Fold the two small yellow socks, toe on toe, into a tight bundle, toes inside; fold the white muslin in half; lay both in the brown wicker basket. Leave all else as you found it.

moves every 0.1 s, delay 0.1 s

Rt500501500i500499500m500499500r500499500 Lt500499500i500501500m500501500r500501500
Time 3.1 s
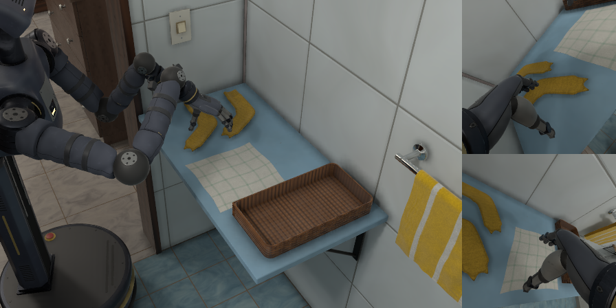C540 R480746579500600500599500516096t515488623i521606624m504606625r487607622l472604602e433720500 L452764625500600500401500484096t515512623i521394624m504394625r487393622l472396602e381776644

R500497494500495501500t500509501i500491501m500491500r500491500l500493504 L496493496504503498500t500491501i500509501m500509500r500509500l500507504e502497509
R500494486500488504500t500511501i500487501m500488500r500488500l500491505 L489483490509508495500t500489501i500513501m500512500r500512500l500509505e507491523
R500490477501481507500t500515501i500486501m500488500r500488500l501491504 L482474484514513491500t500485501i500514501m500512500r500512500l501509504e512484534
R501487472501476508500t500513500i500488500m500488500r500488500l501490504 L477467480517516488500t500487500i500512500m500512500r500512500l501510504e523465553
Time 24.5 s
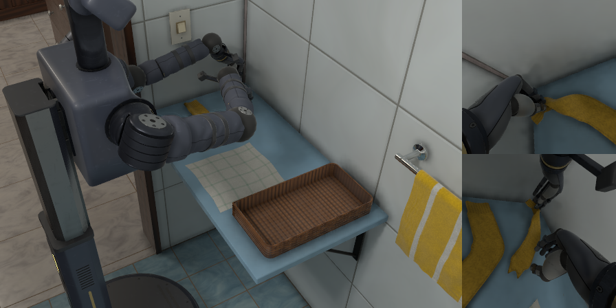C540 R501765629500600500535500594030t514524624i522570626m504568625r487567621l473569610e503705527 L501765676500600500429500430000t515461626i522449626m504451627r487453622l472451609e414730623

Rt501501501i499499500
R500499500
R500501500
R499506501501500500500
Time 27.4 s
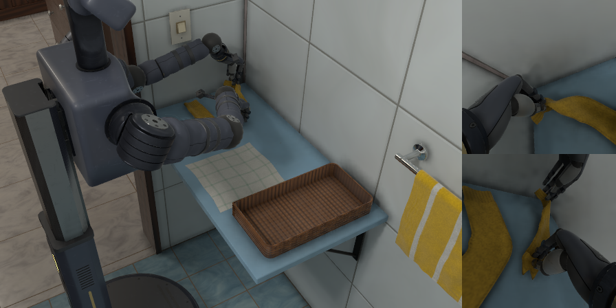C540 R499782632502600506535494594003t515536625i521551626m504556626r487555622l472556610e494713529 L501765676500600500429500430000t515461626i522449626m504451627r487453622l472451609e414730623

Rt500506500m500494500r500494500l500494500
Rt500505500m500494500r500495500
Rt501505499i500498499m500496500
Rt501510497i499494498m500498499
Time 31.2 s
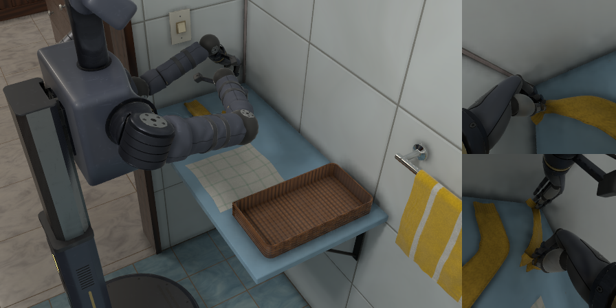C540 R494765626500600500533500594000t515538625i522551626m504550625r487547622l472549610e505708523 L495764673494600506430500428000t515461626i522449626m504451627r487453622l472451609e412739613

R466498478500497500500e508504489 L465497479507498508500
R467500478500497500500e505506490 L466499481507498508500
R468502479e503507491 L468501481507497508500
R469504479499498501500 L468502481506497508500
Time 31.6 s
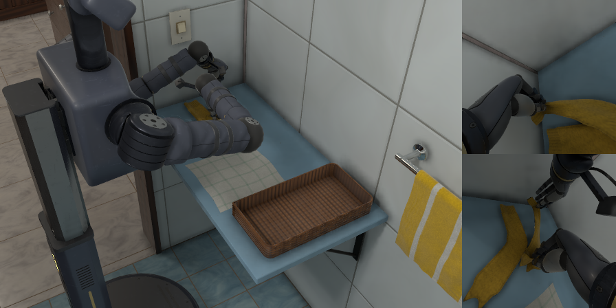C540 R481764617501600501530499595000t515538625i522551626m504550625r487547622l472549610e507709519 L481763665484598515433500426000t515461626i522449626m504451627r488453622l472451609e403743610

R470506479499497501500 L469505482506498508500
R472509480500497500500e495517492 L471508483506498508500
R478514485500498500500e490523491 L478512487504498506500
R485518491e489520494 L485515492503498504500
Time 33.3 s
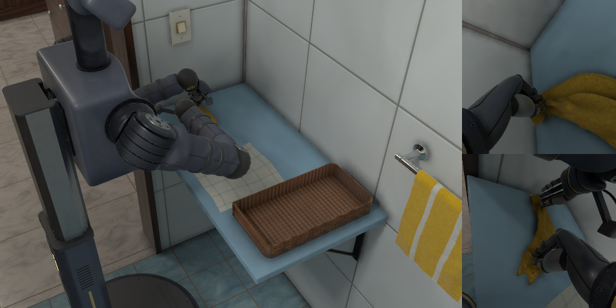C540 R465781608500600500526500597000t514539625i521553626m504554625r487553622l471554610e499726513 L464777656469591525437500423000t515461625i521447626m503447625r487446623l470445610e388749601

Rt500487500i499518499m500511500r501508499l502512499 Lt500516499i500484498m501486499r501492498
Ri499513498r501505499l502506499 Lm500493500r501496498l502493499
Rt500499500 Li500498499
Ri501500500 Lm500498500l500499500
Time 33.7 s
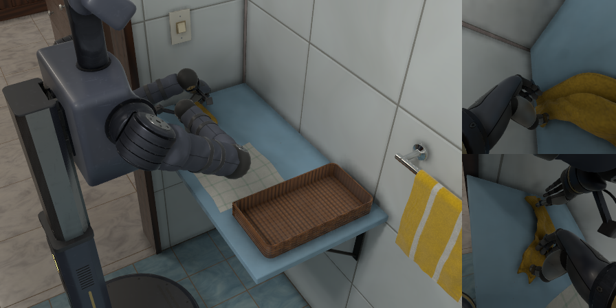C540 R465781608500600500526500597035t515522624i520574625m504570625r488568622l472573609e499726513 L464777656469591525437500423043t515482624i521424625m504425625r487426622l472422609e388749601

Ri501495501
Rt500505499i501500501r500498500l500498500
Rt500509499i500500501m500499500
Rt500510499i499500500m500498500
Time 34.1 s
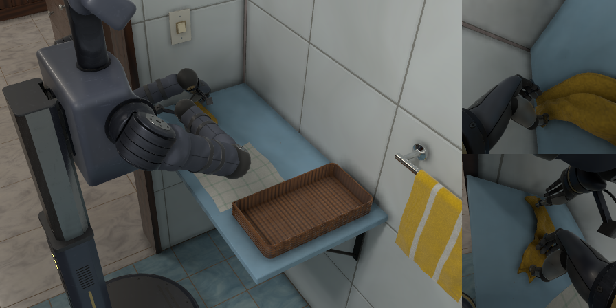C540 R465781608500600500526500597035t515523624i521574625m504571625r488571621l473573609e499726513 L464777656469591525437500423045t515483624i521424625m504424625r487423621l472421609e388749601

Ri500498500 L500499500
R500497500m500498500r500499500l500498500 L500497500
R501484499t500501500m500498500r500498500l500497500 L500485500
R503472495500502500500t500499500r500497500 L501473498500499499500
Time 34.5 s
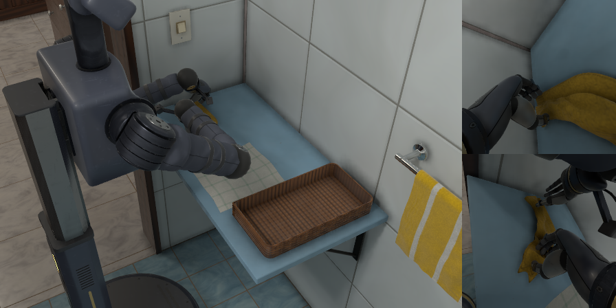C540 R465780608500600500526500597024t515532623i521574625m504569625r488569621l473571609e500725513 L464776656468591525437500423045t515483624i521424625m504424625r487423621l472421609e389748602

R510470482498510500500t500490501i500498500m500503500r500503500l500504500 L503473492498494497500
R518475468497519500500 L506479485496490495500
R525481457496526500500e513502479 L509486480495487493500
R529486450495530501500e513504475 L510493477495486492500
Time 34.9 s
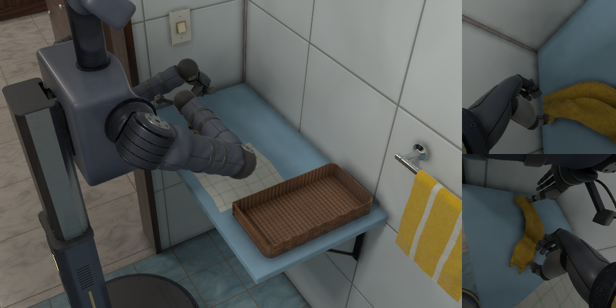C540 R469769600500600498540501592031t515526624i521572625m504570625r488570621l473573609e503724510 L465767652471594520443500418045t515483624i521424625m504424625r487423621l472421609e393749601

R530489448495532502500e510506473 L510497477495485491500
R530489448495531502500e508507473 L509500477495485491500
R529489450495530502500e507507473 L509502477496485490500e508504485
R529490451495530503500e506506472 L508505477497486491500e503503490
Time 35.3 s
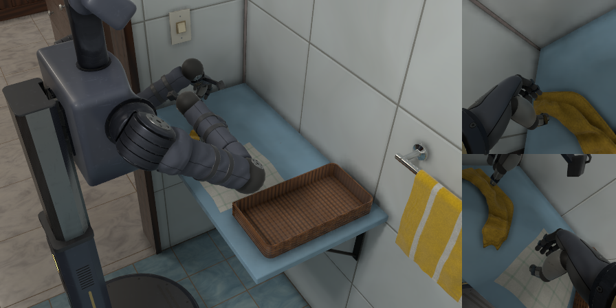C540 R483763576494600493579509560034t515523624i521571625m504571625r488571621l473574609e509727495 L471765640483598506465500406045t515483624i521424625m504424625r487423621l472421609e401752592

R528491451496530503500e508503471 L508507478498486491500e504504486
R527491452496528503500e523483473 L508508479498486491500e505505480
R524492459497524503500e531467478 L507507481498488492500
R519493469498519503500e526468483 L506505486499491494500
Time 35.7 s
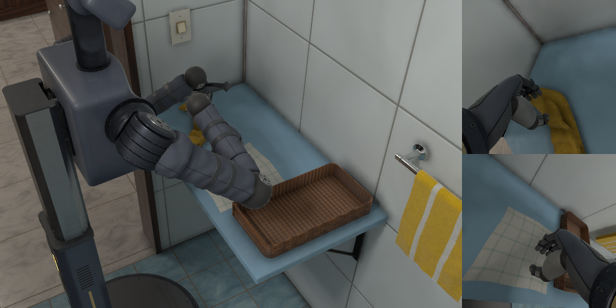C540 R493759557487599492595515526034t515523624i521571625m504571625r488571621l473574609e514725486 L474768632494600501483500401045t515483624i521424625m504424625r487423621l472421609e402753587

R510496483498510502500e514482491 L503503493
Re505493498 L500501498500499499500
R500500500499501500500
hold
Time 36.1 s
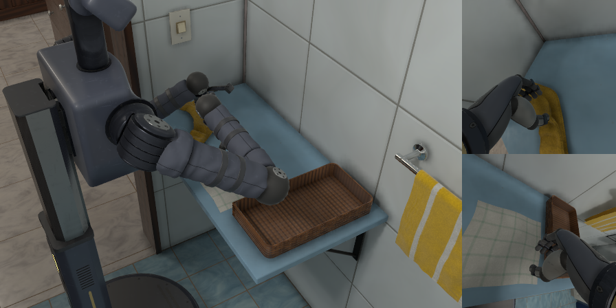C540 R499757549483598493598517509034t515523624i521571625m504571625r488571621l473574609e521717481 L476769628500600500492500400045t515483624i521424625m504424625r487423621l472421609e403754582

R500500500500500500500
R500500500 L500502500
L496512501e491500502
L493521501e481500509
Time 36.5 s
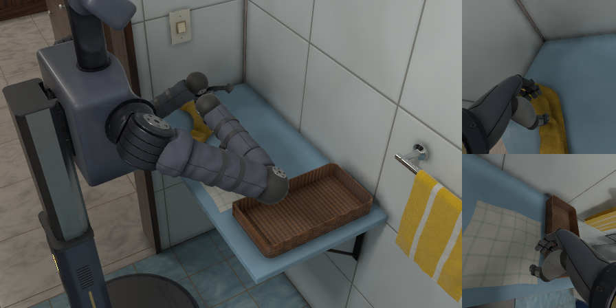C540 R499757549483598493598517509034t515523624i521571625m504571625r488571621l473574609e521717481 L476769628500600500492500400045t515483624i521424625m504424625r487423621l472421609e403754582

L493522501e480498515
L496518501501500500500e484498515
L498516500e490499508
L499513500
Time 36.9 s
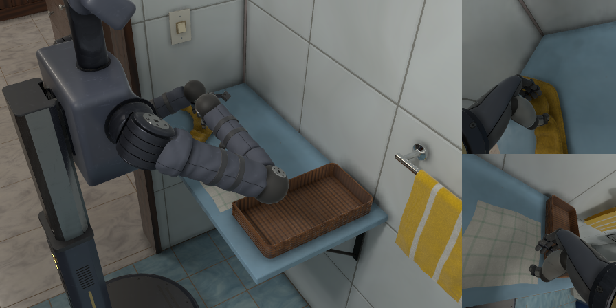C540 R498757549483598493598517509034t515523624i521571625m504571625r488571621l473574609e521717481 L473779629500600501492501400045t515483624i521424625m504424625r487423621l472421609e395754588

L500507500
hold
L500501500t500499500
hold
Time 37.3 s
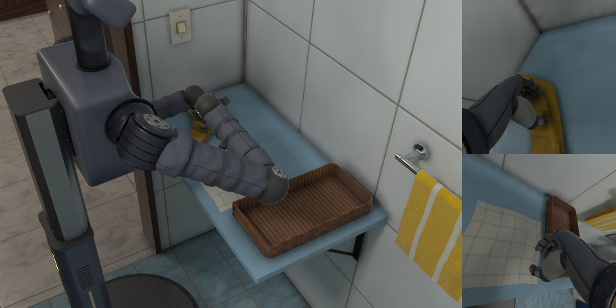C540 R498757549483598493598517509034t515523624i521571625m504571625r488571621l473574609e521717481 L473781629500600501492501400045t515483624i521424625m504424625r487423621l472421609e394754587

hold
L500502500
L500503500
Lt501499501
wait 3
Lt501494500i500504500m500505500r500505500l500504500
hold
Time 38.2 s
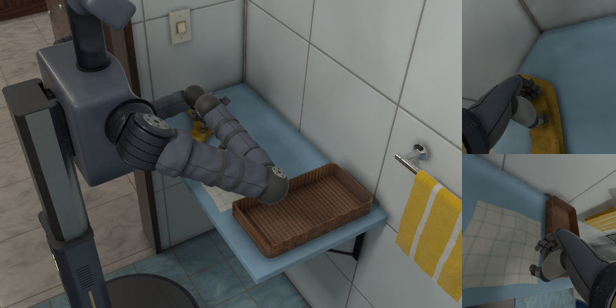C540 R498757549483598493598517509034t515523624i521571625m504571625r488571621l473574609e521717481 L473781629500600501492501400044t515483625i521424625m504424625r487423621l472421609e394754587

Li500504500m500505500l500504500
Lt500494499i500504500m500505500r500505500l500504500
Lt500494499i500504500m500505500l500504500
Lt500494499i500504500m500505500r500504500l500505500
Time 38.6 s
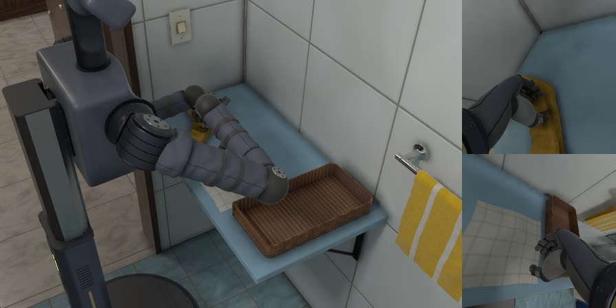C540 R498757549483598493598517509034t515523624i521571625m504571625r488571621l473574609e521717481 L473781628500600501491501400036t515479625i521428625m504429625r487428621l472426609e394754587

Li500504500m500505500r500505500l500505500
L500503500t500496500i500504500m500505500l500505500
Li500504500m500505500r500504500l500505500
Lt501496500i500504500m500505500r500505500l500506500
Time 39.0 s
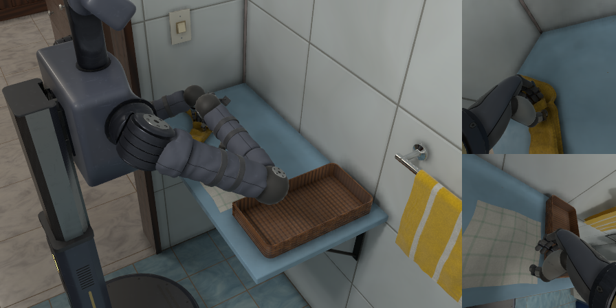C540 R498757549483598493598517509034t515523624i521571625m504571625r488571621l473574609e521717481 L473782629500600501492501400025t514475624i521434625m504435625r487435621l472433609e394754587

Lt501495500i500504500m500505500l500506500
Li500504500m500505500r500505500l500506500
Lt500495500i500504500m500505500r500505500l500506500
Lt500495500i500504500m500505500r500505500l501506500
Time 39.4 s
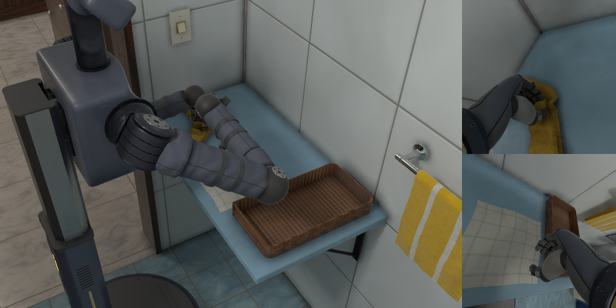C540 R498757549483598493598517509034t515523624i521571625m504571625r488571621l473574609e521717481 L473782628500600501492501400018t515472624i521438625m504440625r487439621l472439610e394754587

Lt500494500i500504500m500505500r500505500l501506500
Lt500494500i500505500m500505500r500505500l500506500
Lt501493500i500505500m500505500r500505500l500506500
Lt501492500i500505500m500505500r500505500
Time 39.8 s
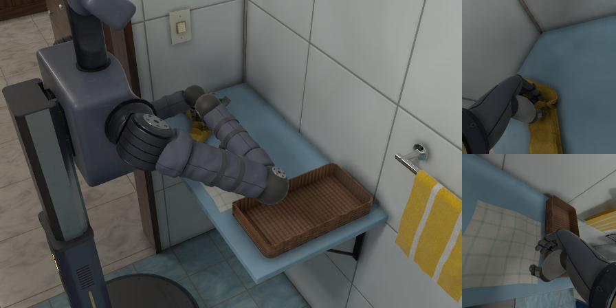C540 R498757549483598493598517509034t515523624i521571625m504571625r488571621l473574609e521717481 L473781628500600501492501400010t514469625i521442625m504445625r487445622l472446610e394754587

Lt501497499i500506500m500506500r500505500
Li500506500m500506500r500505500
Li500507499m500505499
Lt501487497i499506498m500503498
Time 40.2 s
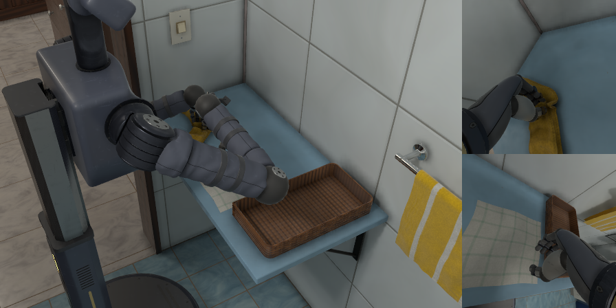C540 R498757549483598493598517509034t515523624i521571625m504571625r488571621l473574609e521717481 L473781629500600501492501400004t515468625i521447626m504450626r487451622l472450610e394754587

Lt503471490i499512495m501506496
Lt505458480i498518490m501509494
Lt506456476i498522488m501512493
Li497522488
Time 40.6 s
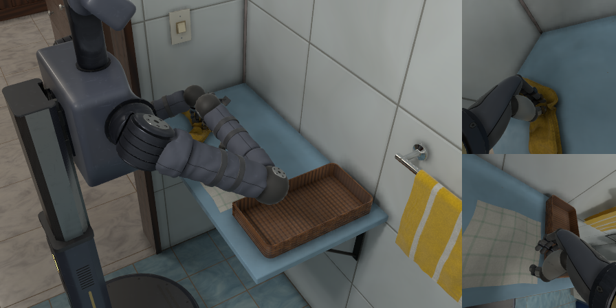C540 R498757549483598493598517509034t515523624i521571625m504571625r488571621l473574609e521717481 L473781628500600501492501400000t515464625i522449626m504450626r487453622l472451610e394754587

hold
hold
hold
hold
L500496500
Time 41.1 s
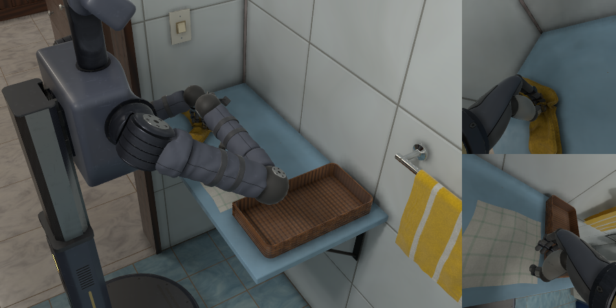C540 R498757549483598493598517509034t515523624i521571625m504571625r488571621l473574609e521717481 L473782628500600501492501400000t516463624i521448626m506450626r487453622l472451610e394754587

L500484500499500500500
L502473502
L504465503501502500500
L510464506504506499500
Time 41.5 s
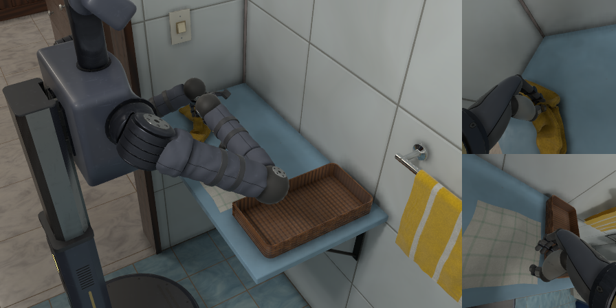C540 R499757549483598493598517509034t515523624i521571625m504571625r488571621l473574609e521717481 L474773629500600501491501400000t516463624i521448626m506450626r487453622l472451610e396754588

L518466511508511499500e511491521
L526469517512515498500e508489525
L532472522515519496500e504489526
L535474524516521494500e500489525
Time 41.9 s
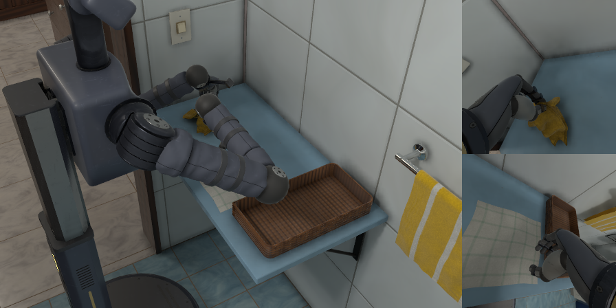C540 R499757549483598493598517509034t515523624i521571625m504571625r488571621l473574609e521717481 L485757637505598517470518406000t516463624i521448626m506450626r487453622l472451610e401749599

L536475524516522492500e496488525
L533477522515520491500e494489523
L527481518512517492500
L518487512508512494500
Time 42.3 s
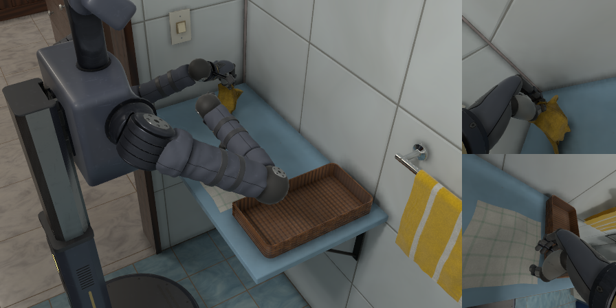C540 R498757549483598493598517509034t515523624i521571625m504571625r488571621l473574609e521717481 L500747647523591534448541425000t516462624i521447626m506449626r487453622l472451610e400744609

L508494506
hold
L500500499500500499500
hold
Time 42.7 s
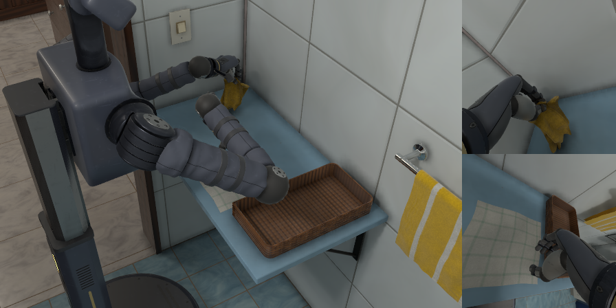C540 R499757549483598493598517509034t515523624i521571625m504571625r488571621l473574609e521717481 L502746648527589536446545429000t516462624i521447626m506449626r487453622l472451610e400743610

L499500500
hold
hold
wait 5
L497512494502500498500
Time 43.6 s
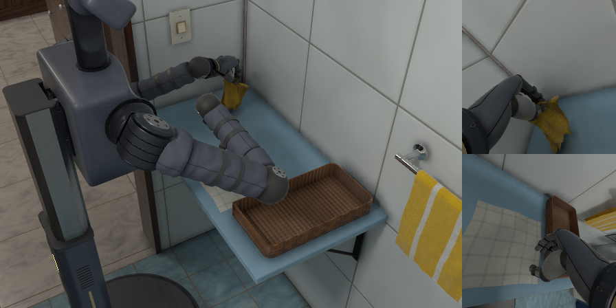C540 R499757549483598493598517509034t515523624i521571625m504571625r488571621l473574609e521717481 L502746648527589536446545429000t516462624i521447626m506449626r487453622l472451610e399743610

L493523488504500497500
L488527481505500497500
L484525476504500497500
L482523472
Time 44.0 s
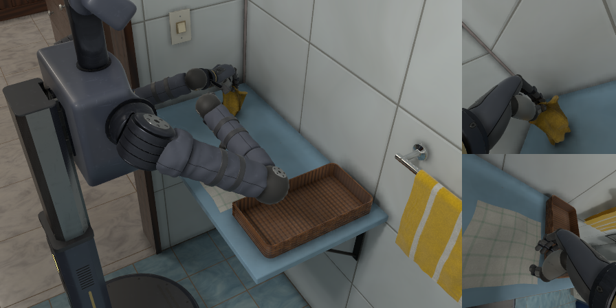C540 R499757549483598493598517509034t515523624i521571625m504571625r488571621l473574609e521717481 L499753644530587540448550431000t516462624i521447626m506449626r487453622l472451610e393747605

L481520471e477506483
L482519471
L483520473
L484521475
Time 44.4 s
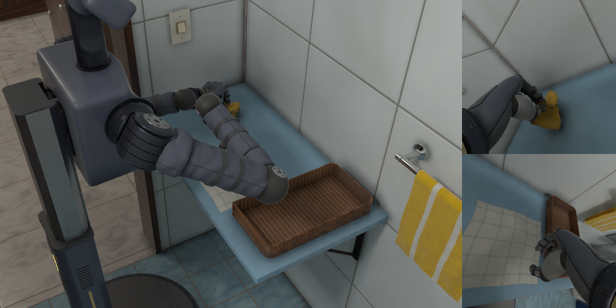C540 R499757549483598493598517509034t515523624i521571625m504571625r488571621l473574609e521717481 L491763632532586541448552432000t516462624i521447626m507449626r487453622l472451610e383750597

L486522477
L488520481
L489518484
L491516486e489500492
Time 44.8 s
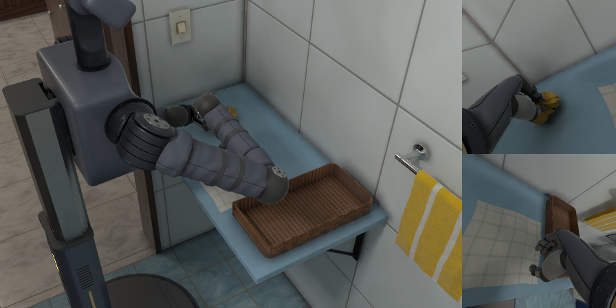C540 R498757549483598493598517509034t515523624i521571625m504571625r488571621l473574609e521717481 L484773621532586541448552432000t516462624i521447626m507449626r487453622l472451610e375752587

L492514488e491500494
L495508493
hold
hold
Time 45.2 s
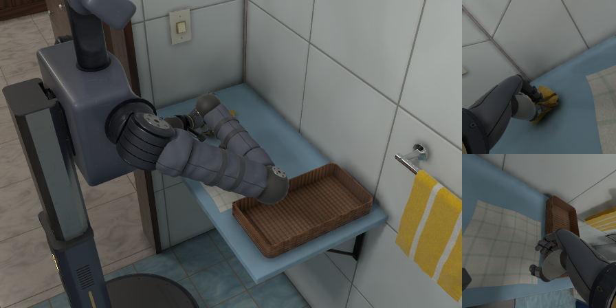C540 R498757549483598493598517509034t515523624i521571625m504571625r488571621l473574609e521717481 L482777617532586541448552432000t516462624i521447626m507449626r487453622l472451610e372752585

hold
Lt504464481i498520490m498511494r500497501l499498500
Lt501486493i500502498m498496498r499488501l497489501
L500499500t499513500i500483500m499481500r499472502l498477501
Lt498524501i499480500m500476500r499473500l501473500
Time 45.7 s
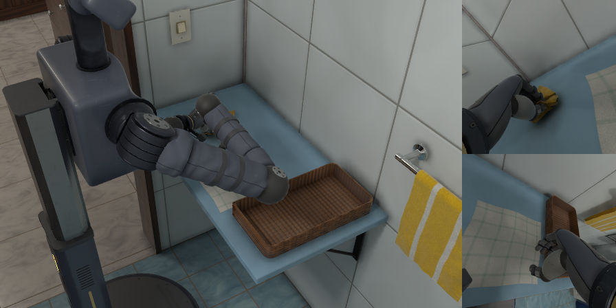C540 R499757549483598493598517509034t515523624i521571625m504571625r488571621l473574609e521717481 L482777617531586541448552432000t517461624i522445626m503450625r487450622l471448610e372752585

Lt499529501i499479498m501480499r501481499l502480499
Lt499518501i499486499m500486500r501491498
Lt500506500i500494499m501493500r501496499l501496499
Lt500499500
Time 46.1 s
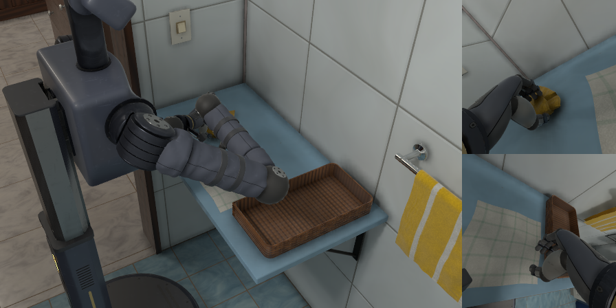C540 R499757549483598493598517509034t515523624i521571625m504571625r488571621l473574609e521717481 L482777617531586541448552432049t515486624i521422625m504423625r487422622l472421610e372752585

Lt500498500
Ll500499500
L500492499
L499478498499499501500
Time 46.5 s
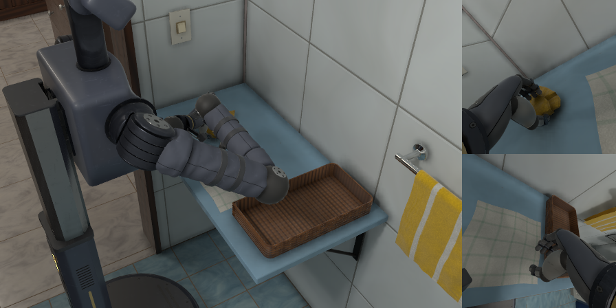C540 R499757549483598493598517509034t515523624i521571625m504571625r488571621l473574609e521717481 L482776616531586541448552432049t515485624i521422625m504421625r487421622l472419609e372752585

L501472506494495504500
L506477519486489510500
L511484529480486513500e555504511
L514491533477485513500e561499514
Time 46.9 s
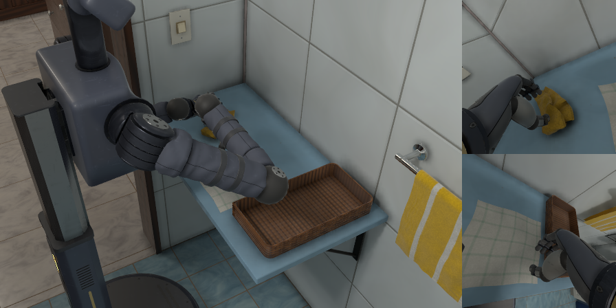C540 R498757549483598493598517509034t515523624i521571625m504571625r488571621l473574609e521717481 L483766623516595527454532417049t515485624i521422625m504421625r487421622l472419609e387754588

L513496531478486511500e556494512
L509497525481488508500e545491514
L505497516487492505500e528491515
L502498507e511494509
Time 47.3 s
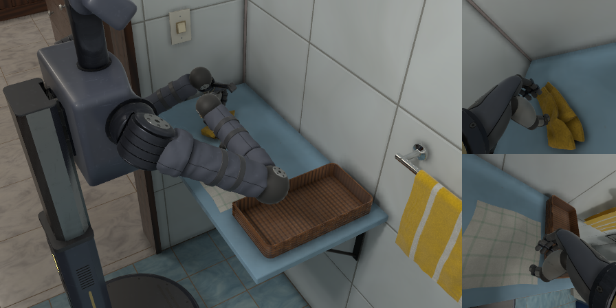C540 R499757549483598493598517509034t515523624i521571625m504571625r488571621l473574609e521717481 L487765632501600503466503406048t515485624i521422625m504421625r487421622l472419609e404751592

L500499502500499501500
hold
L500500500
L501506499
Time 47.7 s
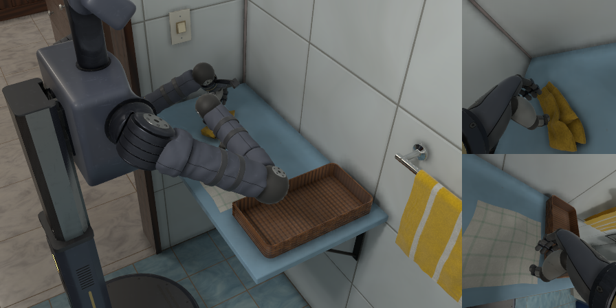C540 R498757549483598493598517509034t515523624i521571625m504571625r488571621l473574609e521717481 L487765633500600501468500405048t515485624i521422625m505421625r487421622l472419609e407750594

L502517497500499499500
L503523496e494503496
L503522497501499500500e494501501
L502519498e494500502
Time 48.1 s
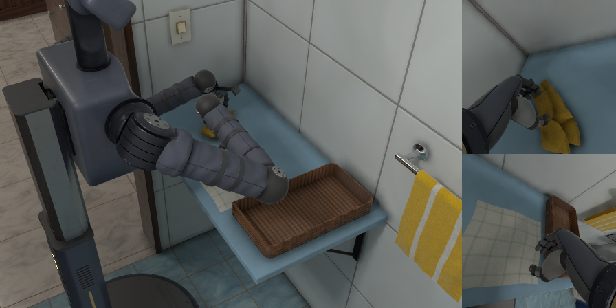C540 R498757549483598493598517509034t515523624i521571625m504571625r488571621l473574609e521717481 L488772632500600501469501405048t515485624i521422625m505421625r487421622l472419609e405751593

L501516499e494500503
L501514499e495500503
L500512500
L500509500
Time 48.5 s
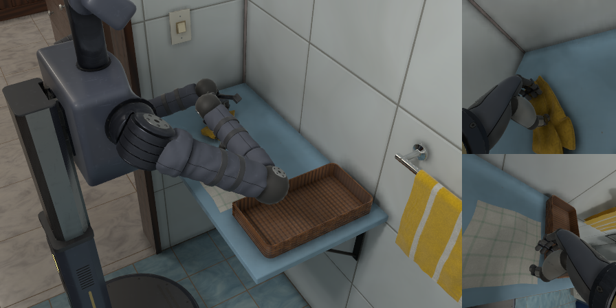C540 R499757549483598493598517509034t515523624i521571625m504571625r488571621l473574609e521717481 L489780632500600501469501405048t515485624i521422625m505421625r487421622l472419609e403751594

L499505500
hold
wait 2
Lt500495500i500504500m499505500r500505500l500504500
hold
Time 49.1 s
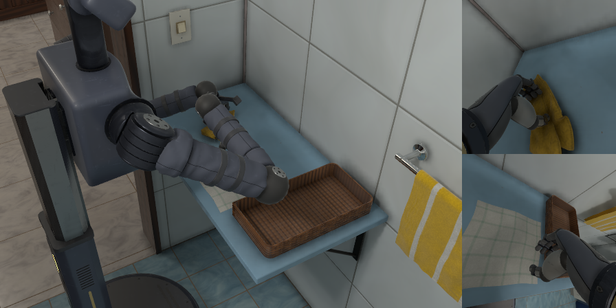C540 R498757549483598493598517509034t515523624i521571625m504571625r488571621l473574609e521717481 L488781632500600501469501405048t515485624i521422625m505421625r487421622l472419609e402751594

Li500505500r500505500l500504500
Lt500496500i500504500m500505500r500505500l500504500
Lt500496500i500504500m500505500r500505500l500505500
Lt500496500i500504500m500505500r500505500l500505500
